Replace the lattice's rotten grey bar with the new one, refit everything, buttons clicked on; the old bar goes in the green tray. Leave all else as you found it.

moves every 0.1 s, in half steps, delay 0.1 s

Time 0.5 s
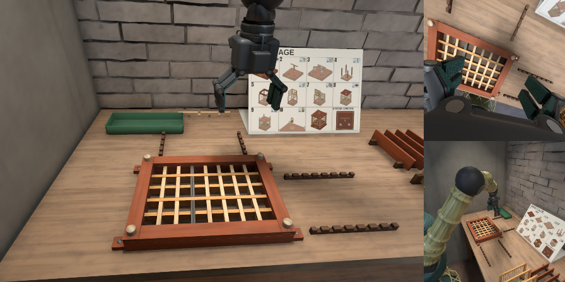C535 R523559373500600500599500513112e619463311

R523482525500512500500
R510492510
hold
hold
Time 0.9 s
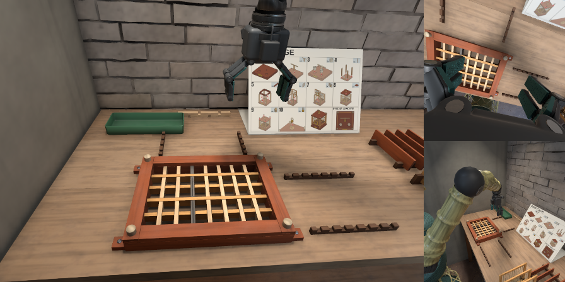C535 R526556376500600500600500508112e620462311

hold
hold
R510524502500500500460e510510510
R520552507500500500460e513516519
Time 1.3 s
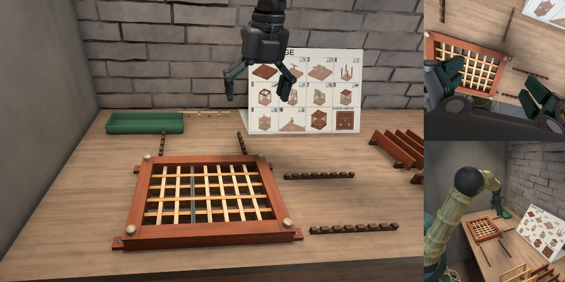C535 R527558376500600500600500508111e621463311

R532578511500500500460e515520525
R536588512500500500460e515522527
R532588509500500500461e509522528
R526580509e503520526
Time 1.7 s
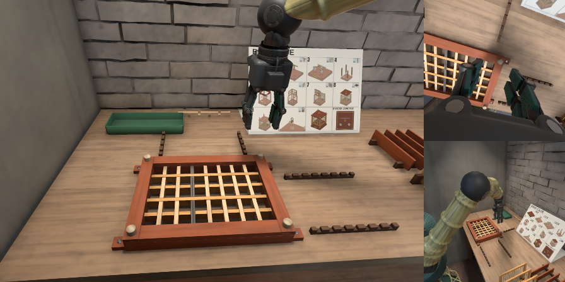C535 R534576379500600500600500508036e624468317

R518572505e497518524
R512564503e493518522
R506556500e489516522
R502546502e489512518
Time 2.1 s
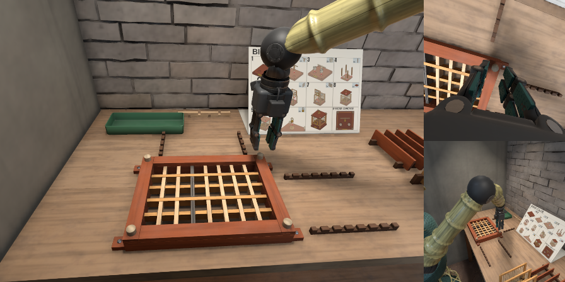C535 R536590380500600500600500508032e623471321

R500526500e494506510
Re498502504
hold
R500498500
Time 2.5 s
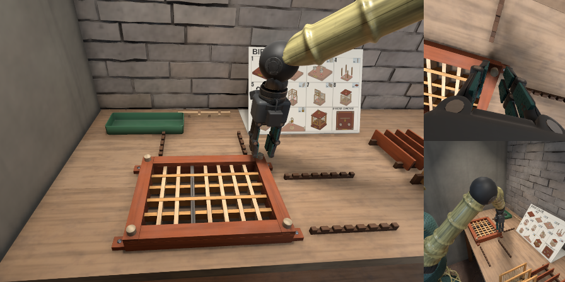C535 R537594380500600500600500508032e622473324

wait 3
R500502500
R500506500
R500518500
R498526500
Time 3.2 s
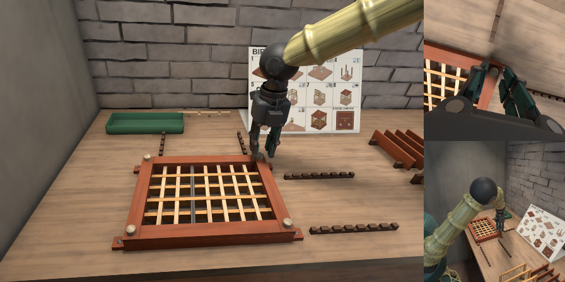C535 R537595380500600500600500508032e621473325

R498520500
hold
hold
R500500500500500500468
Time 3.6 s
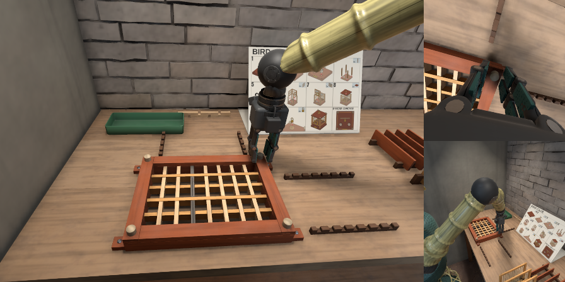C535 R537599380500600500600500508032e620474326

R500500500
hold
hold
hold
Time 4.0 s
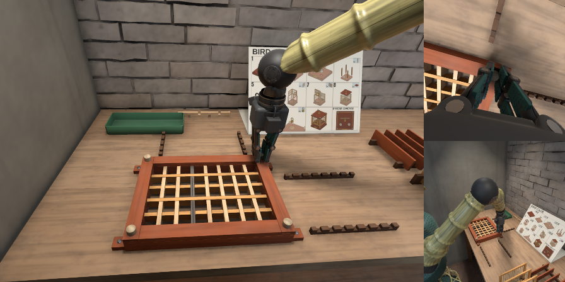C535 R537599380500600500600500508013e620474326

hold
R500486500
R500472502e510496490
R504466510e514498493
R509474524e512502499
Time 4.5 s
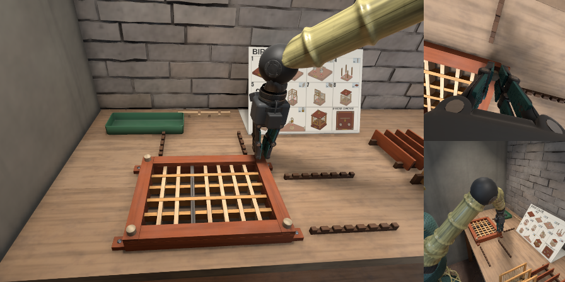C535 R537595381500600500600500508013e621473325

R516486545e510512510
R520500557e507520520
R518524551e501526528
R514548537e495528530
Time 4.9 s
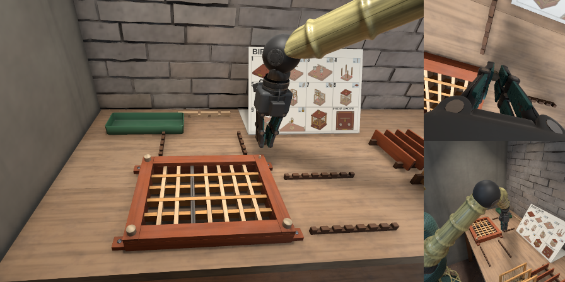C535 R540593391500600499600500508013e624476326

R507562518e487526529
R502566506e485522527
R500552500e485516519
R500532498e491510512
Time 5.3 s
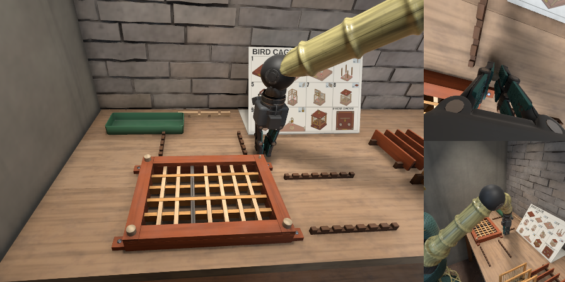C535 R542607394500600499600500508013e622481333

R500512498e496504506
Re498502502
hold
hold
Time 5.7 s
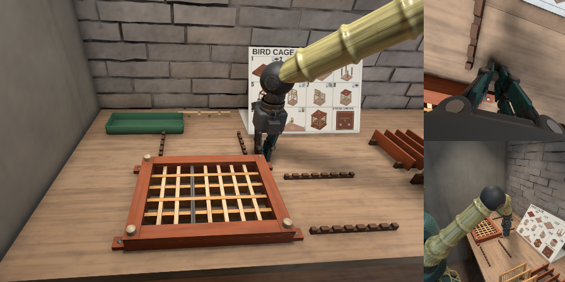C535 R542609394500600500600500508013e621482334

R498502498500500500519
hold
R500502500
hold
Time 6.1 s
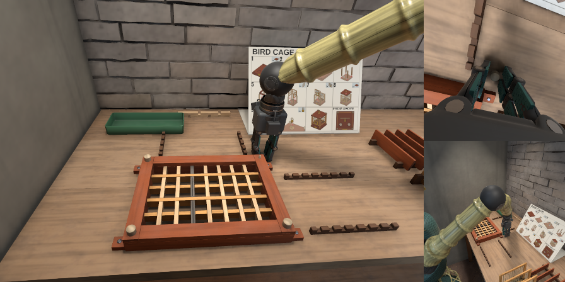C535 R542609394500600500600500508032e620482334

hold
hold
R498484500
R498466500
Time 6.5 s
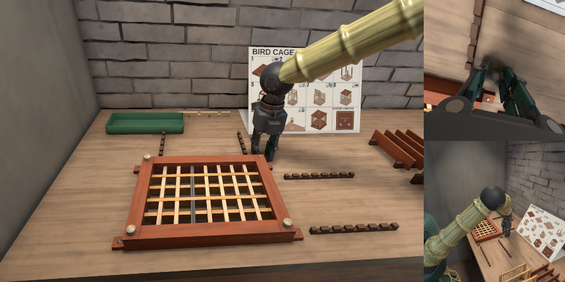C535 R542608394500600500600500508032e621482334

R500448498e513484481
R500440494e517482477
R499448480e515478473
R498460458e513472467
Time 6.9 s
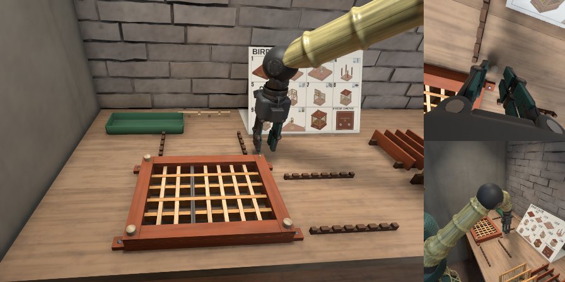C535 R542597392500600500600500508032e624478329

R497478426e514468461
R498490402e514464455
R499498392e512464452
R499500390e508466452
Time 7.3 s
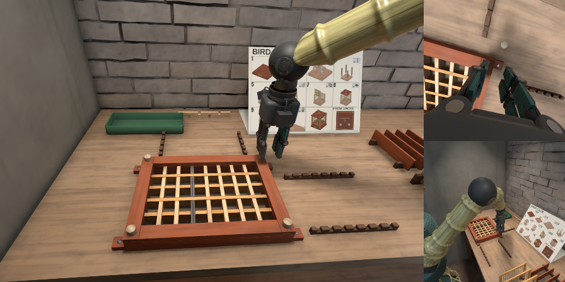C535 R541594373500600500600500508032e627470319

R499500388e506466452
R497500388e504468452
R497500390e502470452
R499500390e500472452
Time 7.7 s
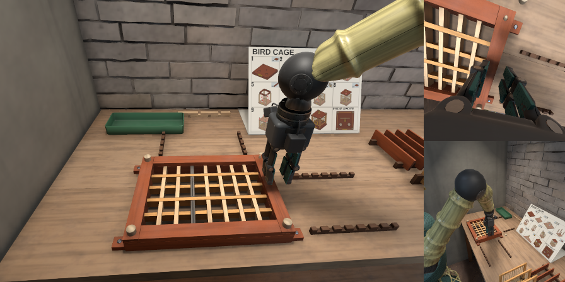C535 R541594349500600501600500508032e627462308

R499500390e498472454
R499500396e496474458
R497510424e491484474
R498520452
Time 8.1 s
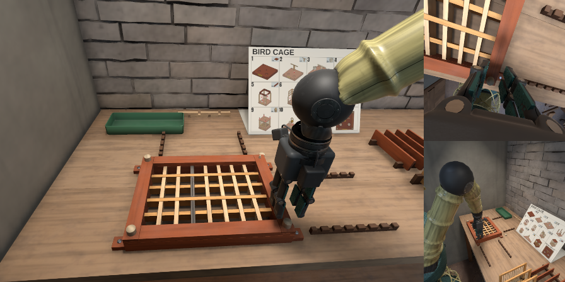C535 R541594329501600501600499508032e626457299

R499522478
R498518492
R500512498
hold
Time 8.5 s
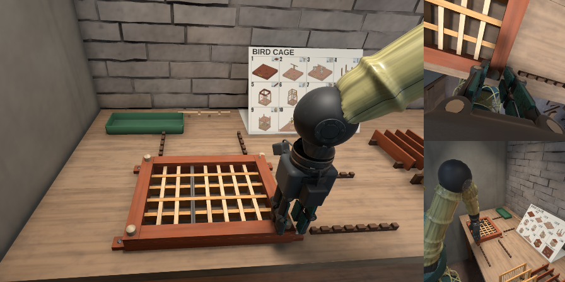C535 R541599325501600500600499508032e622456299

hold
R498500500500500500468
R498500500
hold
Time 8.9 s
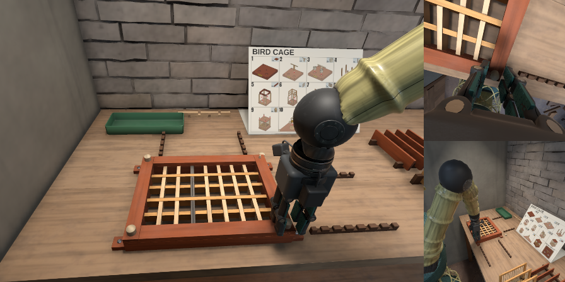C535 R541599325500600500600500508026e622456299

hold
hold
hold
R498486498
R502472500
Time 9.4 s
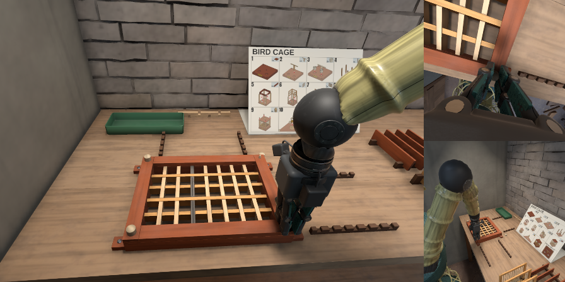C535 R541599325501600500600499508013e622456299

R514466505
R529474513e551508488
R551486526e566516493
R570496537e574522491
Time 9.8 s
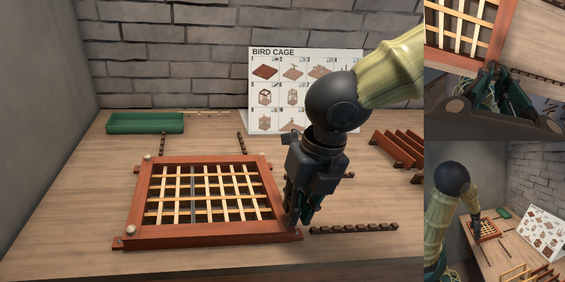C535 R548592328500600500600500508013e634458295

R582504542e575524489
R582512542e568526491
R572534537e546524506
R559556531e517520521
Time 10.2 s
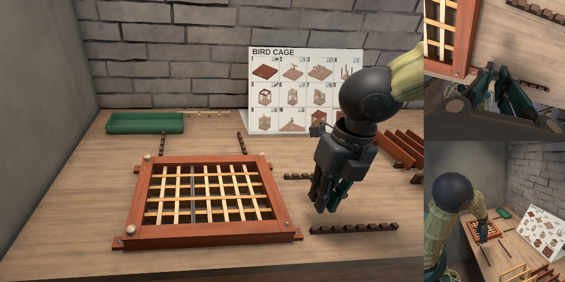C535 R565596337499600499600501508013e650464295

R535562518e491512530
R516558507e475506533
R504540502e473502527
R500526500e481502517
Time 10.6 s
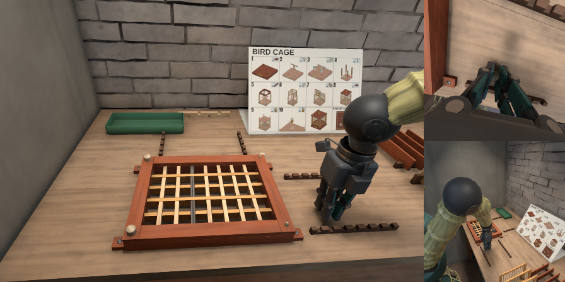C535 R570608339500600500600500508013e647466301

hold
R500504498
hold
hold
R500504500500500500519
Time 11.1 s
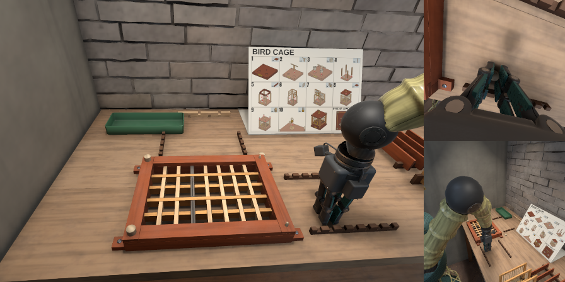C535 R570609339500600500600500508013e646466302

hold
hold
hold
hold
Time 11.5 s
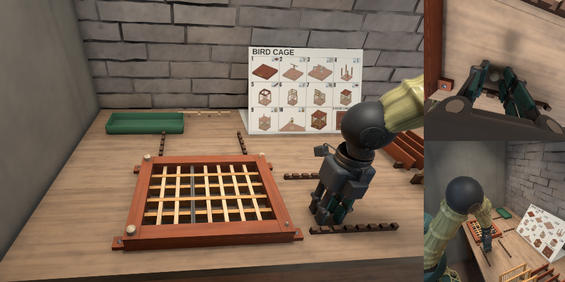C535 R570609339500600500600500508032e646466302

hold
R498482500
R496460502500500500512
R484440507e521496473
R467436517e507496484
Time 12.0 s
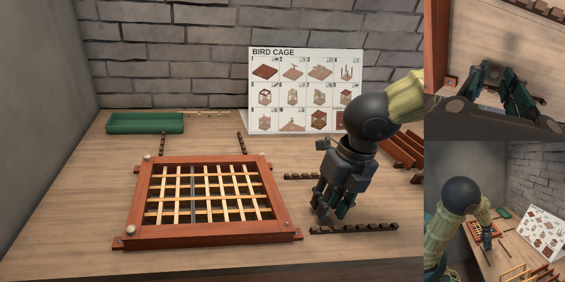C535 R568601340500600500600500508045e649465298

R447456532e469494515
R428480545e438494543
R418496550e424500555
R418500548e424504555
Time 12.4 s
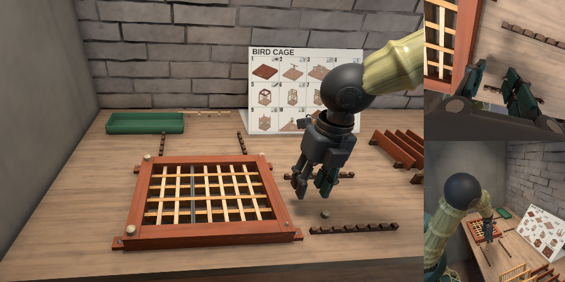C535 R554595349501600500600499508044e638464304

R424500543e432506549
R432504539e440508541
R453516528e454512534
R475528515
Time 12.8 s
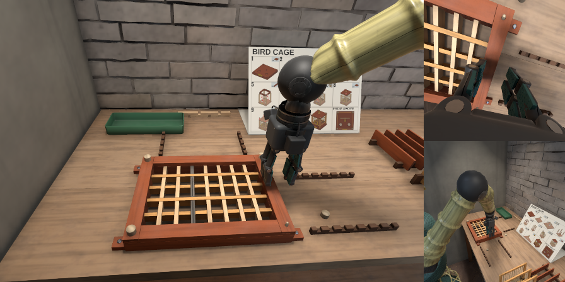C535 R541596356501600500600499508044e627465312

R492530506
R498522502
R500512500
hold
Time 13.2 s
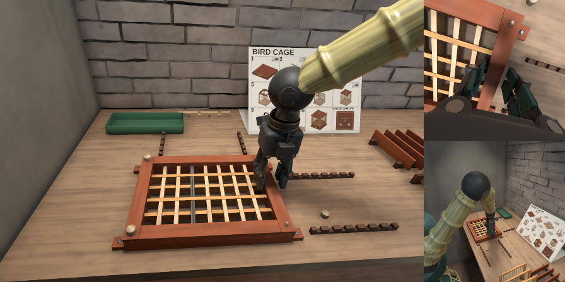C535 R539602358500600500600500508044e622467317

hold
R498500500500500500460
R498500500500500500460
R500500500500500500460
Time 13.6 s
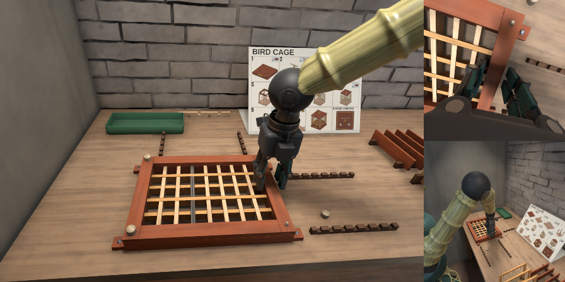C535 R539602358500600500600500508029e622467317

R502498498500500500470
hold
hold
R500480500
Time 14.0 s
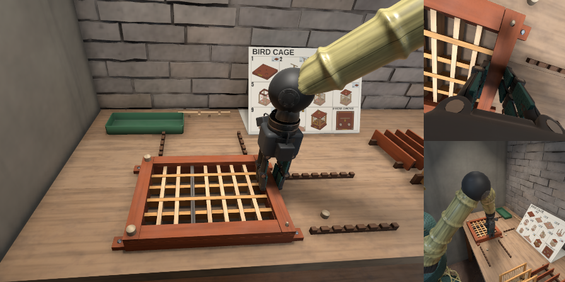C535 R539602357500600500600500508029e622467317

R502462498
R520458495e537494476
R544470492e555498472
R575492489e571504469
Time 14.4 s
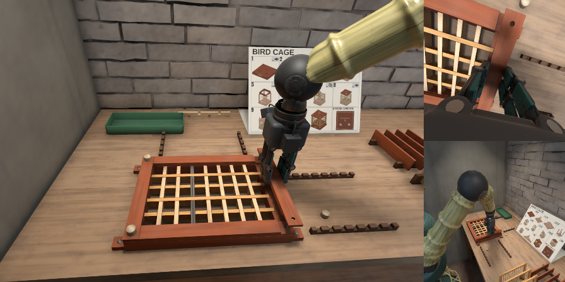C535 R542595357500600500600500508029e626465313

R591512486e577508469
R573536487e548512490
R540554494e509512512
R514548499
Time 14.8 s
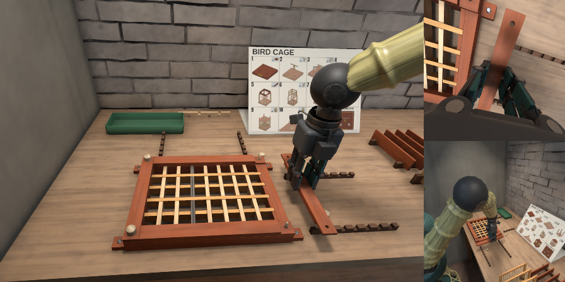C535 R558601354500600500600500508029e641468309

R502528498
R500510498
hold
hold
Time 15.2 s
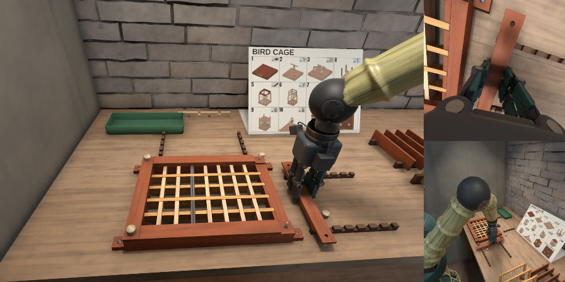C535 R559605354500600500600500508029e639468311

R500502500500500500514
hold
hold
hold
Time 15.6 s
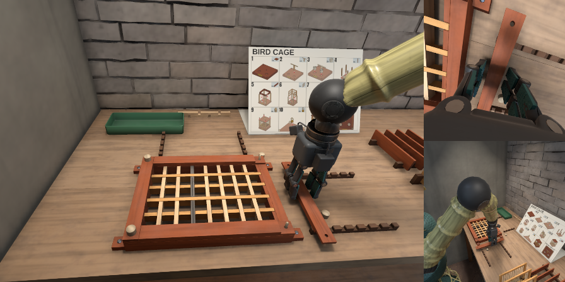C535 R559605354500600500600500508044e639468311

hold
hold
R500484500
R496464500
R480442503e509490480
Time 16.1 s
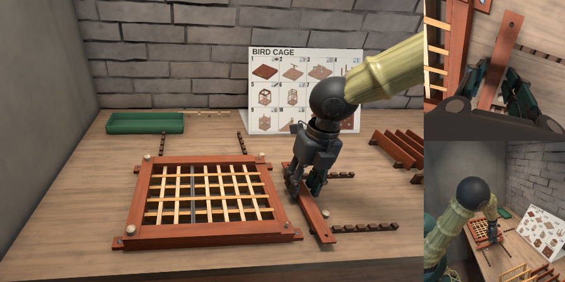C535 R559602354500600500600500508044e640467309

R458432508500500500488e493488486
R429452515e458488508
R407480518e425492531
R397498519e410498542
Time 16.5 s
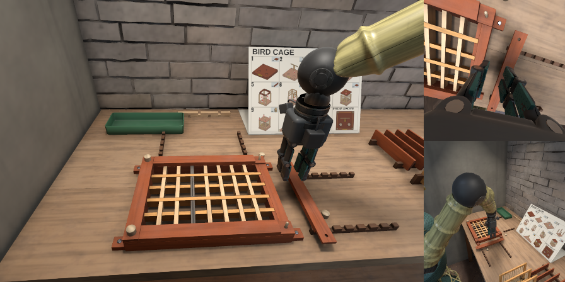C535 R545591357500600500600500508032e632465310

R395500521e408502540
R397500519e410506536
R395500519e412510534
R395500521e412512532
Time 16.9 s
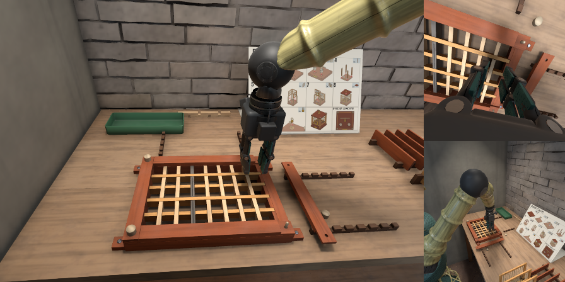C535 R525591361501600500600499508032e616465316

R397500521e415514530
R395502521e415518528
R395502521e415522526
R395500521e415524522
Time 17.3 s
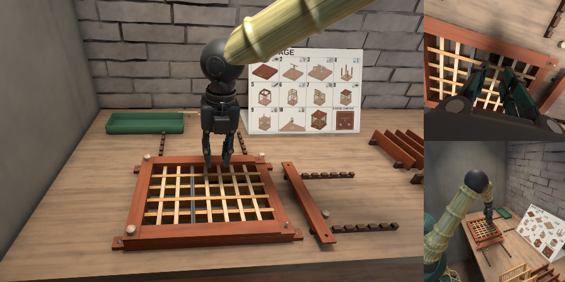C535 R499592366501600499600499508032e592470324

R397500519e417526520
R397502519e417528518
R397500521e417532516
R399500520e419534514
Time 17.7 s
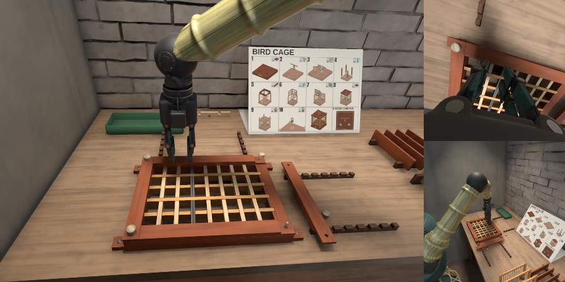C535 R480591370501600499600499508032e578474327

R405502518e423534513
R425512515e435532511
R450524510e454528510
R476532505e474522509
